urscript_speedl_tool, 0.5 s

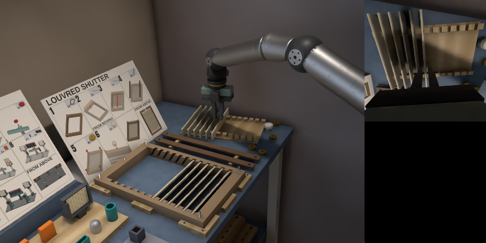R 91 592 1201, 0 100 0, 94 0 -35, 14. Base. Camera 1459, -3 45 89, 100 8 0

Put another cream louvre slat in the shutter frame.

speedl(in_tool([0.000, 0.000, 0.029, -0.02, -0.01, 0.03]), a=5)
rq_move(223)
set_base([0.000, 0.000, 0.000])
